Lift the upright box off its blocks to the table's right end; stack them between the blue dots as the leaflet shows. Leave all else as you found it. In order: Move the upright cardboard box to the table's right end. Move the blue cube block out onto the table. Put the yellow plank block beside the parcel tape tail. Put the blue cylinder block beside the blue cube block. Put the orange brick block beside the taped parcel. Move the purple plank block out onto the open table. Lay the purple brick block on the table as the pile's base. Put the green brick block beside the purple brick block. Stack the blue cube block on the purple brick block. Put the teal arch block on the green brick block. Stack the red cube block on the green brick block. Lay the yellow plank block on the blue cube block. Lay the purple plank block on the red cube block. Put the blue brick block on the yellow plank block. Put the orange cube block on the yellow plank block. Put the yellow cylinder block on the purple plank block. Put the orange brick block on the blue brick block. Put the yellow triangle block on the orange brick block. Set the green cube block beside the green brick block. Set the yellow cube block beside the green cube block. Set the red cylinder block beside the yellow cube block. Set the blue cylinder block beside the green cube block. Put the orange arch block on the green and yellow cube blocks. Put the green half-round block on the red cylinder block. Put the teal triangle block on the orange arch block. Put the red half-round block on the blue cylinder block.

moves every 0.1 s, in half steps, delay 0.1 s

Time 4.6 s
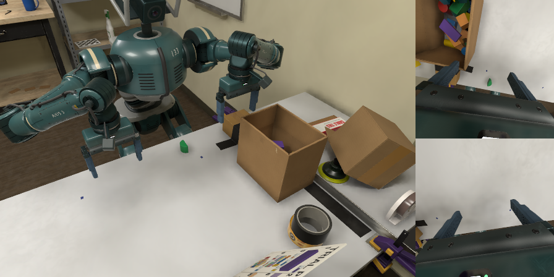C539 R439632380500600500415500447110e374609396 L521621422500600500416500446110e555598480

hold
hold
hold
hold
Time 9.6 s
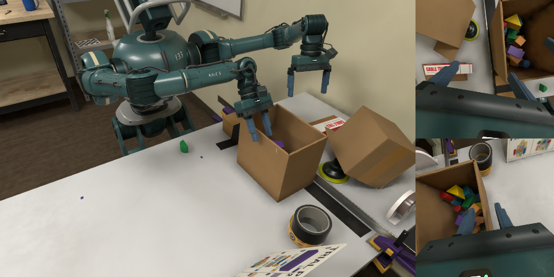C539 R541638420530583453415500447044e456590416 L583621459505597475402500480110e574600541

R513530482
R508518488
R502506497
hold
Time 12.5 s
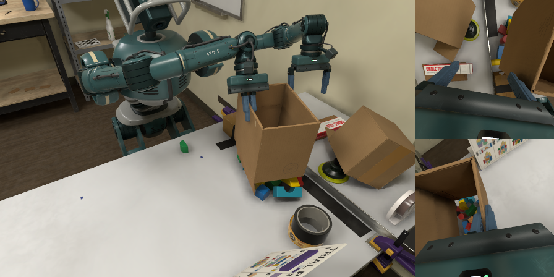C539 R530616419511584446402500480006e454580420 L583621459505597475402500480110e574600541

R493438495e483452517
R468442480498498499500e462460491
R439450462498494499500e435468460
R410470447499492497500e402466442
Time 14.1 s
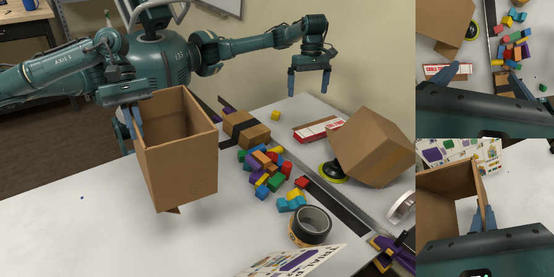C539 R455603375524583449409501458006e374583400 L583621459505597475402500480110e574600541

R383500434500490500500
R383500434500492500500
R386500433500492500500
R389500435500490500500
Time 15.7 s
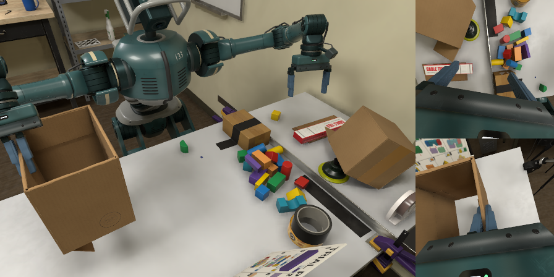C539 R409603349530583453416501447006e345601414 L583621459505597475402500480110e574600541

hold
hold
R481512489
R457526475
R429544458
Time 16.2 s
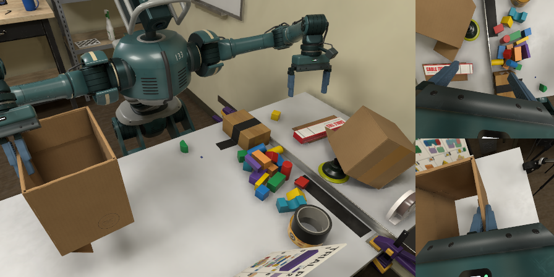C539 R406604347530583453416500446006e345602414 L583621459505597475402500480110e574600541

R414552448
R403558443
R402558442
R405560444
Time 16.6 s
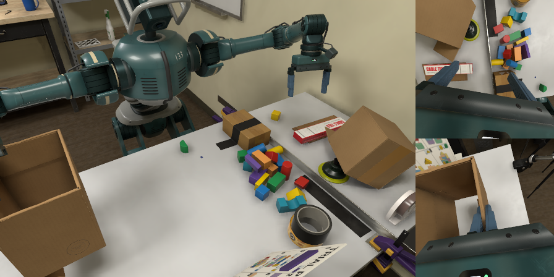C539 R388615336531583453416501446006e340606419 L583621459505597475402500480110e574600541

R411560446
R419558451
R434554459
R445550467499500502500
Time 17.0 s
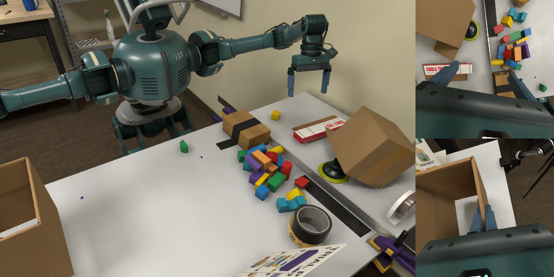C539 R369629324531583453416501446006e339608420 L583621459505597475402500480110e574600541

R454546471
R457546475
R459544474
R468538480
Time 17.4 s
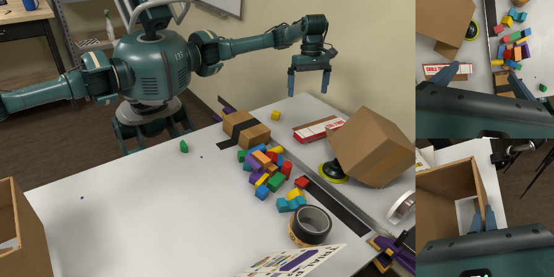C539 R359639319530583453416500446006e341609418 L583621459505597475402500480110e574600541

R476532486
R484522491
R490516493
R494512498
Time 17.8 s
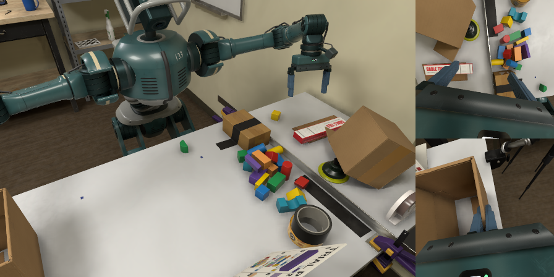C539 R356643317531583453416500446006e342609417 L583620459505597475402500480110e574600541

hold
hold
R498502499501500498500
hold
R501502498500500500500
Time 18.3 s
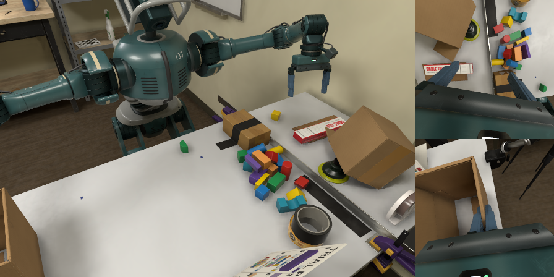C539 R356643316531583453416501446006e342609416 L583621459505597475402500480110e574600541

hold
R500502500
hold
R500500500
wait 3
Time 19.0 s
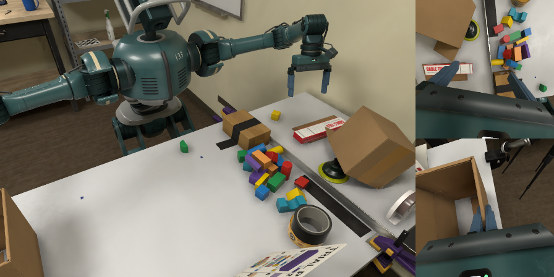C539 R356643316531583453416501446006e342609417 L583621459505597475402500480110e574600541

R500500500500500500534 L500500500500500500460
L500500500500500500460
L500500500500500500460
L500500500500500500460
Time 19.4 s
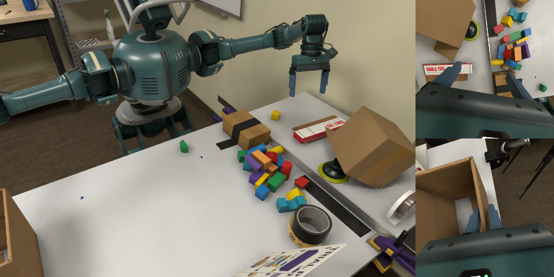C539 R356643316531583453416501446024e342609417 L583621459505597475402500480095e574600541

L500500500500500500460
L500500500500500500463
hold
hold
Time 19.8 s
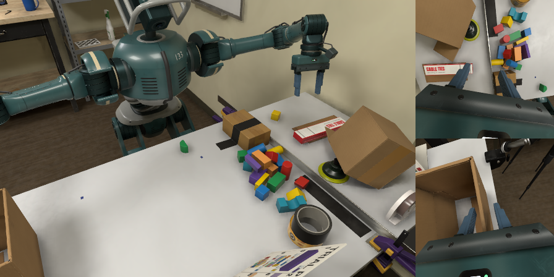C539 R356643316531583453416501446040e342609417 L583620459505597475402500480055e574600541

hold
hold
hold
R494492508 L492508487502496501500
R486476520501500503500 L479520471503492502500
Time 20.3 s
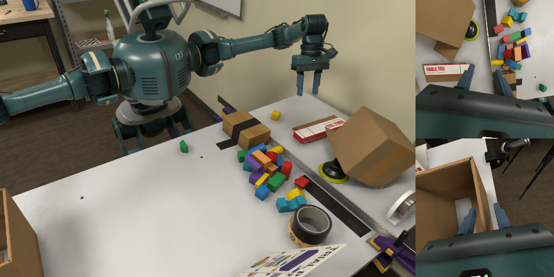C539 R356643316531583453416501446040e342609417 L583621459505597475402500480045e574600541

R477446533 L463536448505486503500
R478418543502500501500 L451548430508480506500
R506412551512496501500 L443554417511478505500
R549426556524492504500 L441556413511476505500
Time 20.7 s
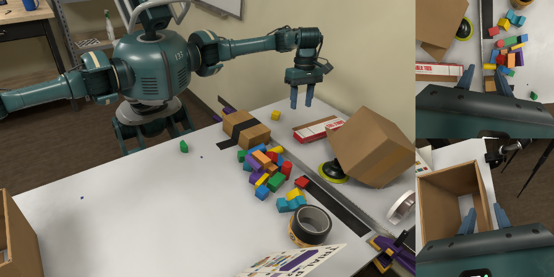C539 R352630324530583454416500446040e339608420 L574629447505598480405499469045e575599532

R588452559530490506500 L442556411508476506500e491496404
R610478559530490506500 L442558411508476506500e483496401
R620496561528490505500 L439556412511476505500
R625504562527490504500 L438556411511476505500
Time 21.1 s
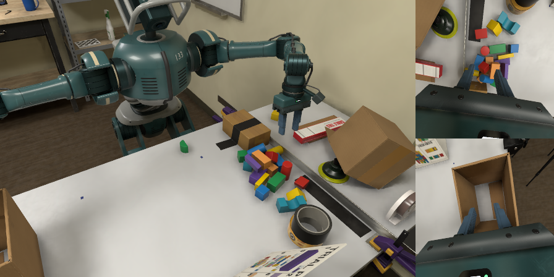C539 R373622337529592475420509441040e343606416 L560642426504599490413499451045e572599505

R625504562527490504500 L441556410508476506500
R625502562527490504500e530488470 L442556411508476506500
R627504563527490504500e536484466 L445562418508478506500
R624506564527490504500e541484465 L453568431507482505500
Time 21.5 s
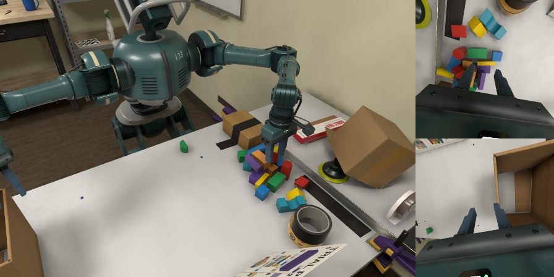C539 R398622350527596493423517438040e348604411 L548654408501600498423500437045e562603484

R620514561529488503500e548490463 L467566453503488502500
R614524560531488504500e555492460 L485556475502494501500
R591534548527490504500 L497532491
R559538534520492502500 L501514498
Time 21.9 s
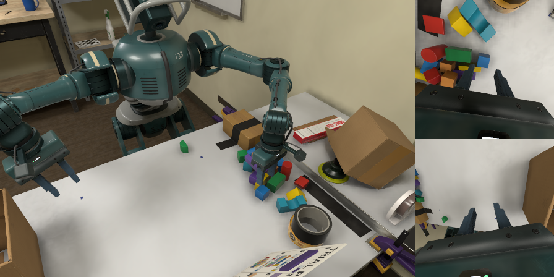C539 R419626361524596512427526437040e356602405 L543665402500600500427500432045e557608476

R529528518514496500500
R510514507
L500498500
hold
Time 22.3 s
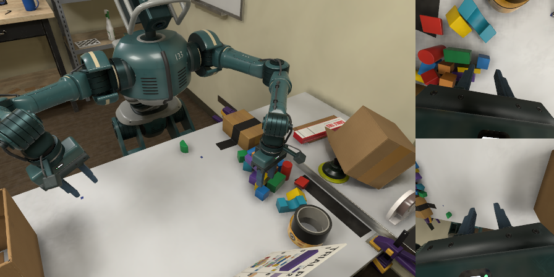C539 R424630364522595520428530438040e360603402 L543666402500600500426500432045e557609476

hold
hold
hold
R499500497
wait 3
L501526506500498500500
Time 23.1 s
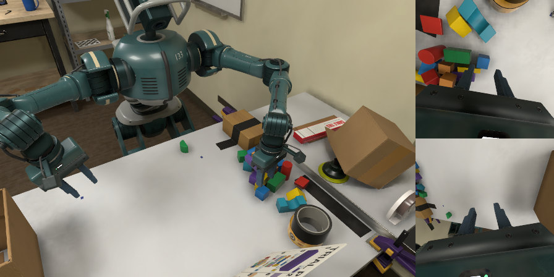C539 R424630364523595520428531438040e360603402 L543666402500600500426500432045e557609476

L502552508501496498500
L502568508
L501564503
L499554502
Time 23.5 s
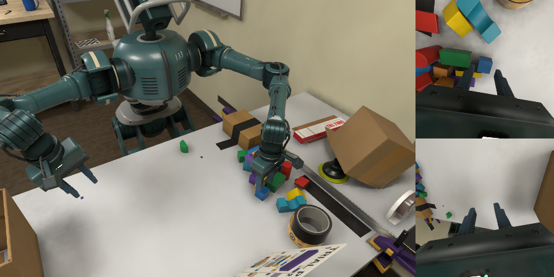C539 R424630364523595520428531438040e360603402 L544674403501600500428501431045e557613477

L500540500
L500522500
hold
hold
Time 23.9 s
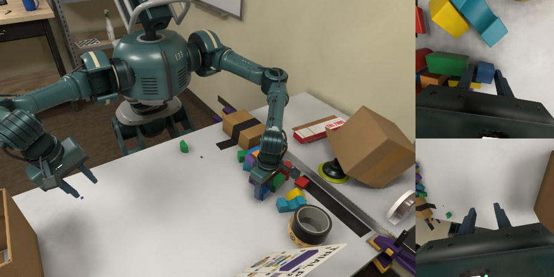C539 R424630364523595520428531438040e360603402 L544683403501600500427501431045e557617477

hold
L500500500500500500460
L500500500500500500460
L500500500500500500460
hold
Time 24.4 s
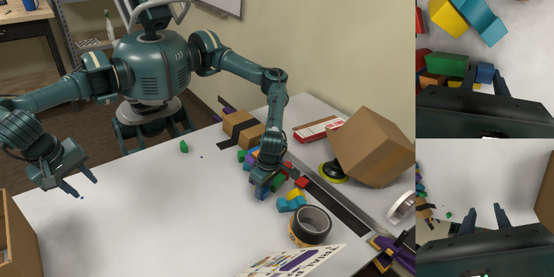C539 R424630364523595520428531438040e360603402 L544683403501600500427501431033e557617477

hold
hold
L500490500
L500476500e501482498
L497454498499500502500e503472499
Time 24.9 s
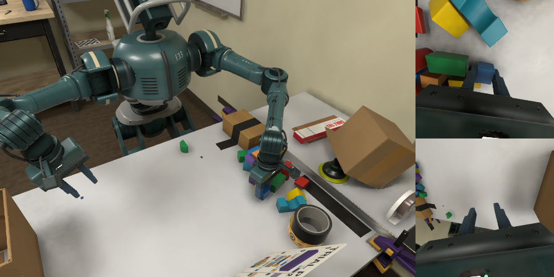C539 R424630364523595520428531438040e360603402 L544682403501600500427501431033e557617477

L489434495e501464498
L464436485500506500500
R500498500 L428456470502512501500
L409486463502516501500
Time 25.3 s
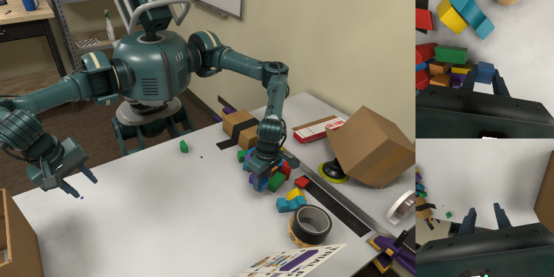C539 R424630364523595520428530438040e360604401 L536669400500600500425500434033e554610473

L409512463500516500500
L432530472500512500500
L461540483
L487532494
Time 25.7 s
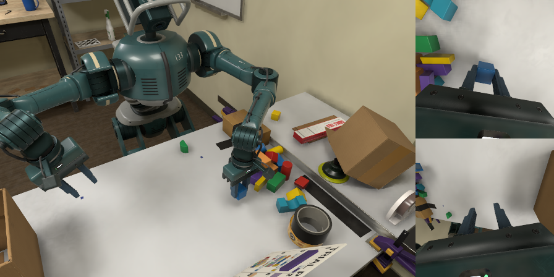C539 R424630364523595520428530438040e360604401 L521674394500600501420500441033e545613465

L498518499
hold
hold
hold
L499518502502502501500e497502498
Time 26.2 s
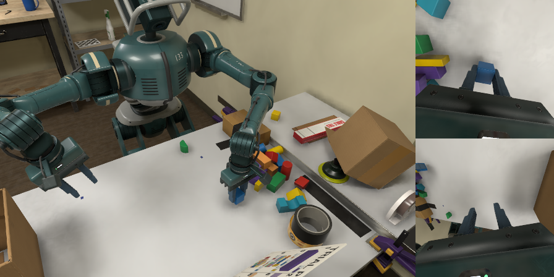C539 R424630364523595520428531438040e360604401 L521676394500600500420500441033e545615465

L499536504503502499500
L498538503
L499526502
hold
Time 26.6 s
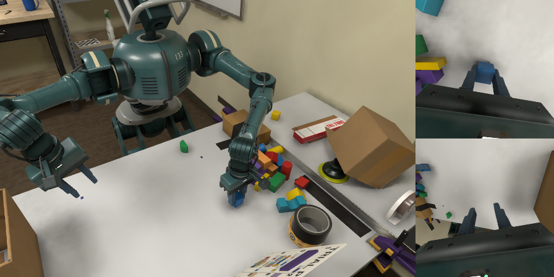C539 R424630364523595520428531438040e360603402 L521682394500600502419501441033e544617465

hold
hold
L501502498500500500514
L501502498500500500513
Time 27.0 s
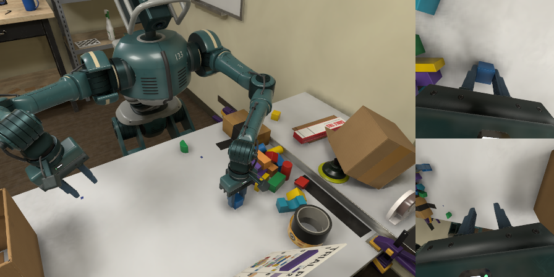C539 R424630364523595520428531438040e360603402 L521683394500600502419501441033e544617465

L500500500
hold
L500488500
L500470500
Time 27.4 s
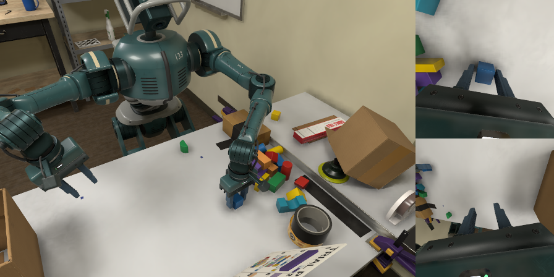C539 R424630364523595520428531438040e360603402 L521683394500600502419501441046e544617465

L502446501503506499500
L505428503507516500500
L510438507514530500500
L516466511520548499500
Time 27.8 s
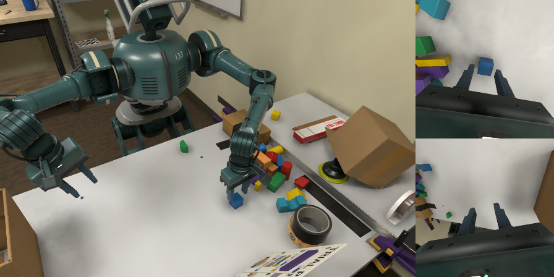C539 R424630364523595520428531438040e360603402 L521673395500600504416502445046e544613465

L519492515524560500500
L520500516527564499500
L521500515527564499500e461494475
L521500515527564499500
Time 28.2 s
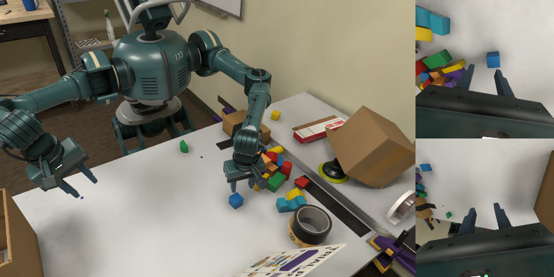C539 R424630364523595520428530438040e360603402 L525669397505598519402508482046e538611461

L524498514526564498500
L524500514526564498500
L525498513526562498500
L524498512526560498500
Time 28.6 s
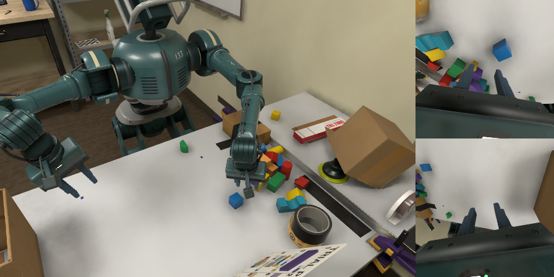C539 R424630364523595520428530438040e360603402 L531669401520592534406507534046e530611456

L520498509523552499500
L514500507517538500500
L507500505510522500500
L502500501503510499500
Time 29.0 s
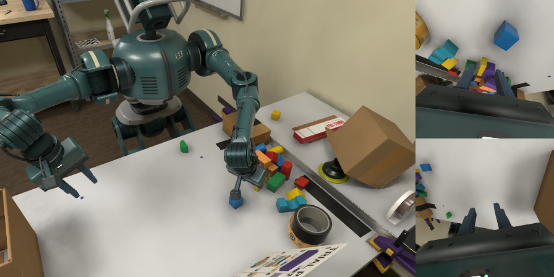C539 R424630364523595520428531438040e360603402 L534668403531587538422501562046e528611456

hold
L503500499500500500500
L500500500
hold
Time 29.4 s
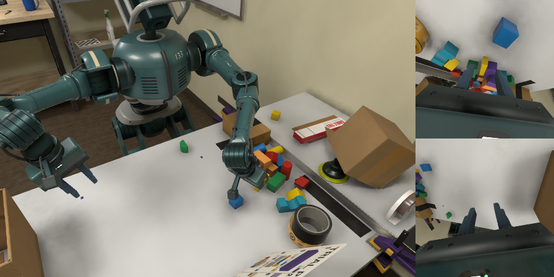C539 R424630364523595520428531438040e360603402 L535668403533586538424500565046e528611456

hold
L506522512500500500482
L514544522499500497500e531512514
L519556528e536516518
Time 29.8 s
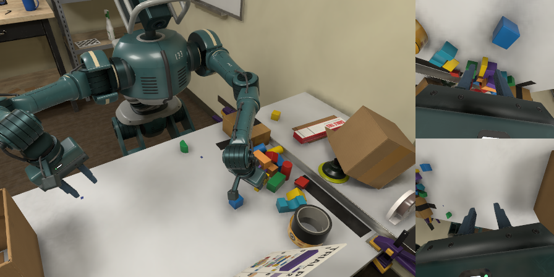C539 R424630364523595520428531438040e360603402 L536673405534586538424501566034e531613457

L519550525e532518517
L516542519e521514512
L513534514e515516510
L507518507e508506506
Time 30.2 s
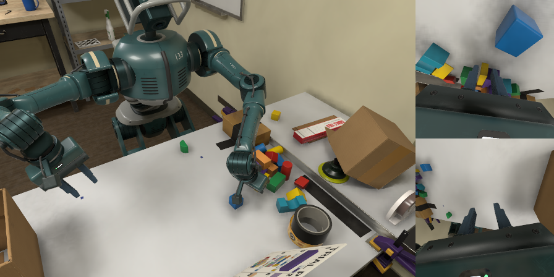C539 R424630364523595520428531438040e360603402 L539681409534586538424501566028e536615459

Le505506503
L500498500
hold
L500500500500500500472
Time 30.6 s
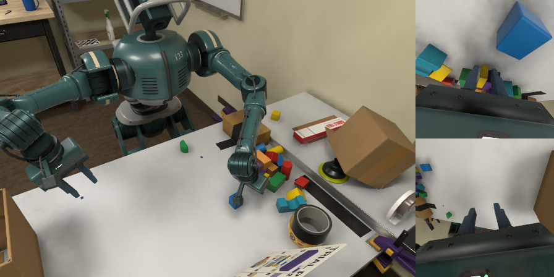C539 R424630364523595520428531438040e360603402 L540682409534586538424501566028e537616460

hold
hold
hold
L500496500
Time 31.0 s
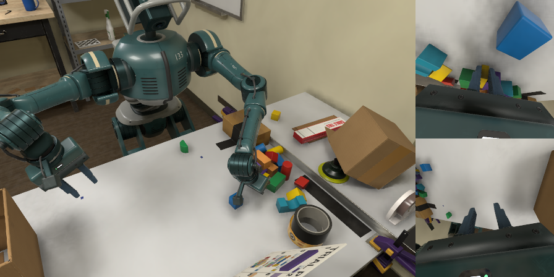C539 R424630364523595520428531438040e360603402 L540682409534586538424501566016e537616460

L500478500
L500454500
L498424499
L496406502502498501500e505438506
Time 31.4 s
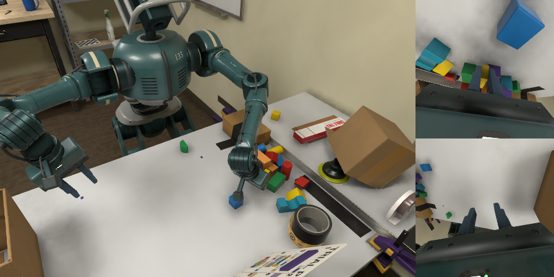C539 R424630364523595520428531438040e360603402 L539674409534586538425501566016e538612461

L478404521502482501500e506422509
L453418543502464501500e507418515
L423452569502454501500e513422524
L401484587502450501500e519440528
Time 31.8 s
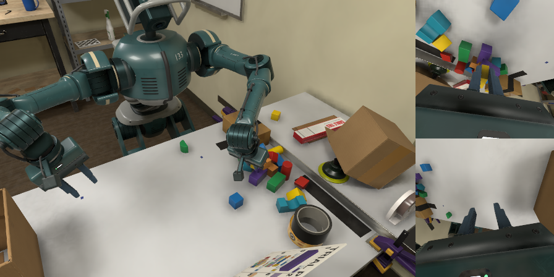C539 R424630364523595520428531438040e360603402 L533658415527586543415501553016e539600462

L392502596502448501500e528468529
L395516592502448501500e529490525
L421552569502454501500e524516514
L446586543502464501500e516542501
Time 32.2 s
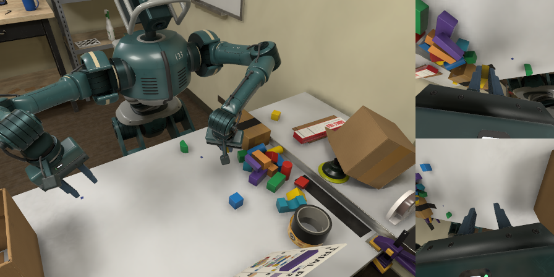C539 R424630364523595520428531438040e360603402 L512659433511586549402501520016e544591468

L474590521501478503500e507548493
L490570508
L497536501
L498512499500500500500
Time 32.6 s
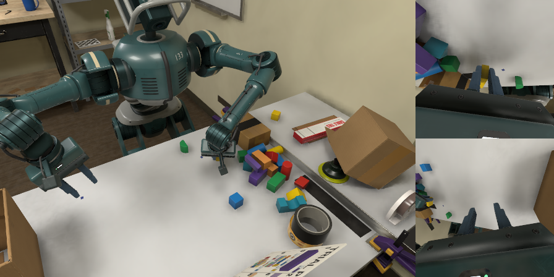C539 R424630364523595520428531438040e360603402 L507675437503586550400500507016e546599467

hold
L500500500
L500502500
L501514498503500502500
L501524498504500505500
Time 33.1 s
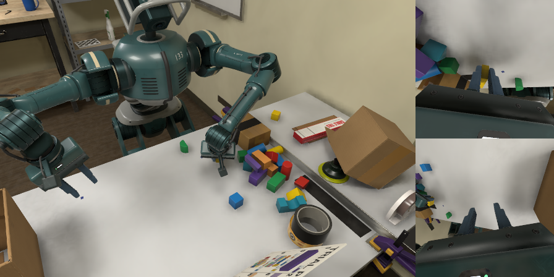C539 R424630364523595520428531438040e360603402 L507676437503586550400500507016e546601467

L501528498
L501524498
L500520500
L500512500
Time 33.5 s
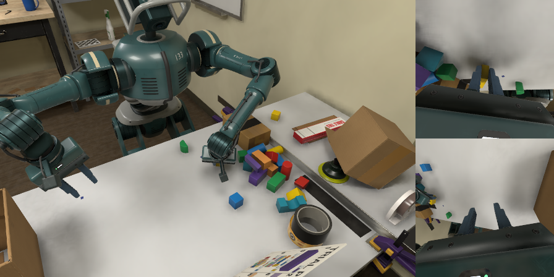C539 R424630364523595520428531438040e360603402 L507682437502585552400498507016e546605466

L498506499
hold
hold
hold
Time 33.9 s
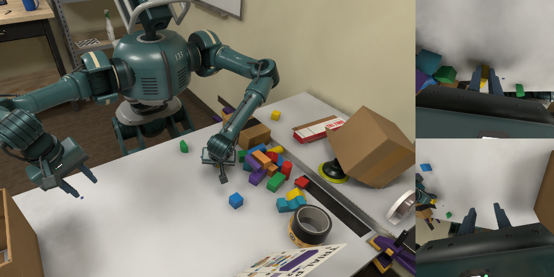C539 R424630364523595520428531438040e360603402 L507682437502585552400498507016e545605466

L500500500500500500500
hold
hold
hold
L500500500500500500528
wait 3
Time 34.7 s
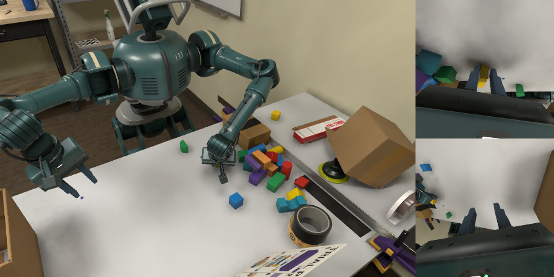C539 R424630364523595520428531438040e360603402 L507682437502585552400498507033e545605466

hold
hold
L499494497
L499476487
